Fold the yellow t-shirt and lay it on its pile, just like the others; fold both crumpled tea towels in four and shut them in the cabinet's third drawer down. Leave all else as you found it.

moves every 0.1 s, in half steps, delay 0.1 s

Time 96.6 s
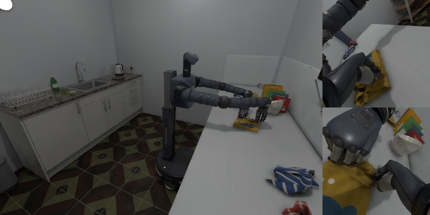C524 R700651515496600494558507581000t516539624i522552626m506550625r488547622l472548609e612598491 L674651535488598483557521580000t515462625i522448626m506448627r488453621l472451610e667610633

hold
R499498502503500497500t504535482i497481491m499493496r499503500l499503501 L500498500505500498500t505464481i497521490m498510493r499497501l499497500
R498496504506500496500t501512494i498500499m498508500r499511501l497512502 L503496499509500495500t502486493i499502498m498495498r499485502l497487502
R497496501507500494500t500485500i499518501m498522501r499530502l498525501 L503494499510500493500t500514500i499479501m498478499r499476501l498474501
R499496502507500494500t500473501i500527500m499526501r500529500l500526500 L501494498510500493500t500527500i499473499m500471501r500475500l501473500
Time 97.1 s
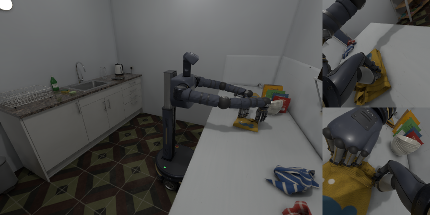C524 R700650516498600497558504581000t515541623i521555626m505555625r487554622l470556611e611599488 L674650535490599487557516580000t515459623i522445627m504446625r487444623l470443611e668608632

R498494504509500495500t500467501i500528499m500520500r501520499 L500496500510500492500t500532501i499471498m500476500r501485499
R498494505510500493500t500481500i500515498m500512499r501509498l501510499 L500496500510500492500t500518500i500487498m500489500r501490499l502490499
R495496498510500493500t500494500i500504499m500505500l502507499 L501494494510500492500t500505500r501493499l501495499
R491496496510500493500t500501500m500502500l502505499 L497494488510500492500i500502500
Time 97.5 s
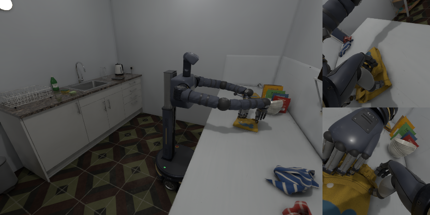C524 R700649516503600503558496581054t515512624i521582625m504579625r487580622l471579610e608601484 L675649535496600495558507581055t515488624i521418625m504419625r487423622l472419610e669605629

R490496493512500492500 L498496486510500492500r500497500
R490496493513500491500 L498496486512500492500
R489496495510500492500 L497496488512500492500
R489496495510500492500 L497494488510500492500
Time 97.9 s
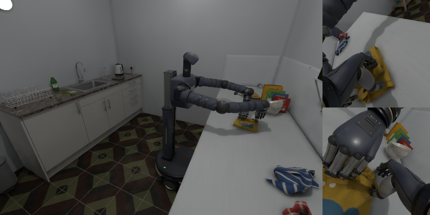C524 R698648515509599512557486581052t515513624i521581625m504580625r487581622l473583609e604605478 L675649532502600503558496581053t515487624i521420625m504419625r488419622l472417609e669601623

R491496496512500492500 L498496486510500492500
R491498496511500494500 L499498488510500492500
R495504498506500496500 L499504493
R501508503 L502508501503500499500
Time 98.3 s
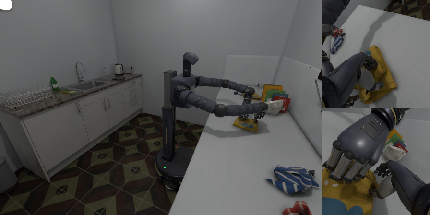C524 R696648515514597519556476579052t515513624i521581625m504580625r487581622l473583609e600608474 L674648530508599511558486581053t515487624i521420625m504419625r488419622l472417609e669599619

R505512504 L502512505
R506512507 L504512506e500498504
R509506515 L509508513
R515500524 L516502523
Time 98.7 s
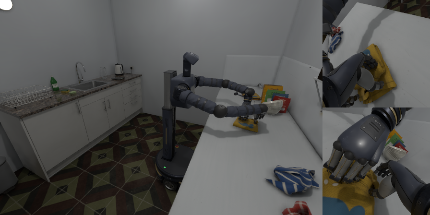C524 R697650516514597519556476579052t515513624i521581625m504580625r487581622l473583609e601609476 L675651531508599512557486581053t515487624i521420625m504419625r488419622l472417609e669599620

R520498529 L519500531
R521500531 L521500531
R520500529 L522502530
R521500527 L520502529
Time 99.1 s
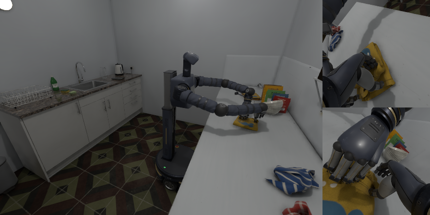C524 R701650522514597519556476579052t515513624i521581625m504580625r487581622l473583609e606608482 L679651537508599511557486581053t515487624i521420625m504419625r488419622l472417609e669600625

R521498527 L520500529
R520498529 L520500529
R519500531 L520500529
R520500529 L520502529
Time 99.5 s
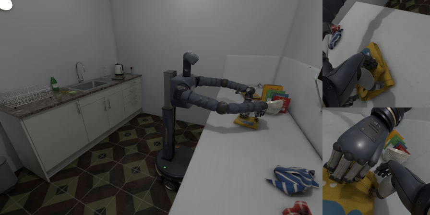C524 R705650528514597519556476579052t515513624i521581625m504580625r487581622l473583609e610607490 L684651543508599511558486581053t515487624i521420625m504419625r488419622l472417609e669600629

R520498529e519488537 L520502529
R520498529t501500501e518486539 L520500529e498494519
R520498529e518486543 L520500529e499492517
R519498526e517486549 L519496526500498500500
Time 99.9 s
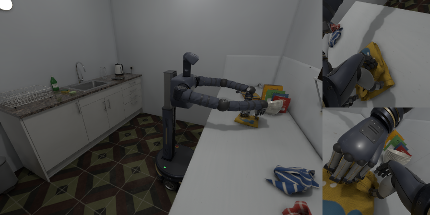C524 R710649534514597519556476579053t515513625i521581625m504580625r487581622l473583609e614605499 L688651549508599511558486581053t515487624i521420625m504419625r488419622l472417609e669599633

R510482511494506504500t500501500e511478520 L511484518497492503500
R500466496487510509500e504464495 L504468511491486505500
R494460484483512514500e499456493 L499462508489482506500
R492458483483512514500e502458501 L497460507489482506500e494490532
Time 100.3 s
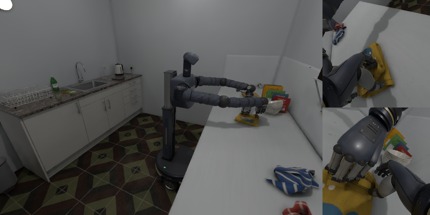C524 R712646536511598514560482578052t516514625i521581625m504580625r487581622l473583609e616600501 L690648553505599509553490584053t515487624i521420625m504419625r488419622l472417609e669599637

R493458486483512514500e502460510 L497460507489482506500e495486531
R494460489485512513500e502458514 L499462506489482506500e494492528
R495478491490508508500 L498480504e497498516
L500492500499496502500e498498504
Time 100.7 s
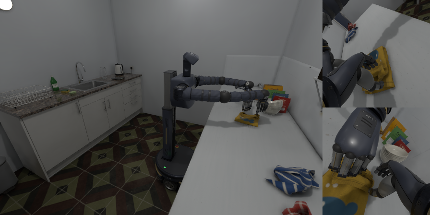C524 R710638532501600502568498573052t515514625i521581625m504580625r487581622l473583609e617591503 L690639554501600501541499591053t515487624i521420625m504419625r488419622l472417609e667597644

hold
hold
hold
hold
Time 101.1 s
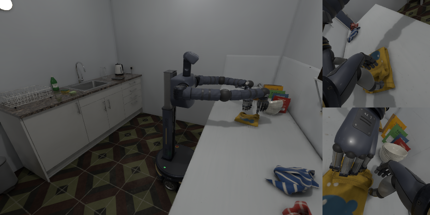C524 R709636531500600500569500572052t515514625i521581625m504580625r487581622l473583609e617590503 L690639554500600500540500592053t515487624i521420625m504419625r488419622l472417609e667597645

hold
R499498502
hold
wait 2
R478496481500498500500t500504499i500498500m500499500r500496500l500496500 L516490507500502500500t500496500i500502501m500501500r500504500l500504500
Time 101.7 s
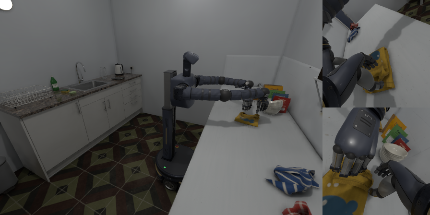C524 R709636532500600500569500573052t515514625i521581625m504580625r487581622l473583609e617590503 L690638554500600500540500592053t515487624i521420625m504419625r488419622l472417609e667597645

R457490463500496500500t501517497i500492499m500496499 L536482512500504500500t501483498i500508500m500505499
R444488453502494501500t500504499i500498500m500499500 L545480507t500495500i500502500m500502500
R442490459502494501500t501517497i500490499m500494499 L545482498500504500500t501482497i500510499m500507499
R441492465500496500500t499493501i500501500m500499500 L545484492500504500500t499506501i500499500m500501500
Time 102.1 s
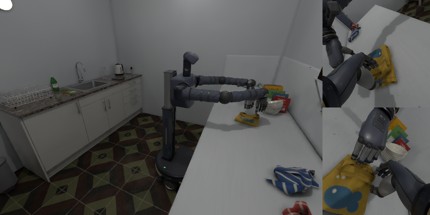C524 R700634524500600500566500575039t516523623i521576625m504578625r487577622l473579609e609589484 L697635556500600500542500591039t516477624i521424625m504422625r488423622l472421609e668596641

R441494471500494500500i500501500e454492431 L544490485500504500500
R439496475m500501501 L540494474501504498500e508488442
R437498480501494503500 L535496465501504498500
R434502490502494501500 L531498461501504498500
